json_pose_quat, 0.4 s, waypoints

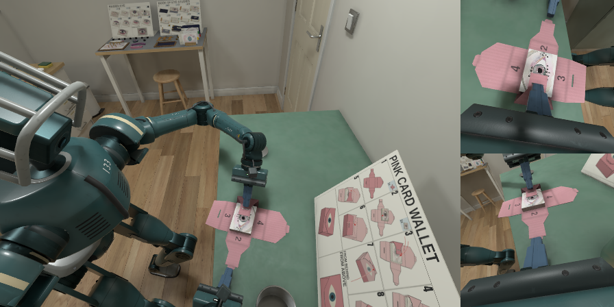R 459 -54 15, 4 87 -49, 100 -5 0, 0. L 472 167 37, -3 -54 -84, -100 6 -1, 0. Base. Camera 545 -242 680, -19 69 -70, 97 22 -6
{"right": {"position": [0.459, -0.054, 0.015], "rotation": [0.349, -0.625, -0.596, -0.363], "gripper": 0.000}, "left": {"position": [0.472, 0.167, 0.037], "rotation": [0.205, 0.656, -0.699, 0.197], "gripper": 0.000}, "base": [0.000, 0.000, 0.000]}

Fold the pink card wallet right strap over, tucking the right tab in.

{"right": {"position": [0.459, -0.054, 0.013], "rotation": [0.349, -0.627, -0.596, -0.361]}, "left": {"position": [0.472, 0.157, 0.035]}}
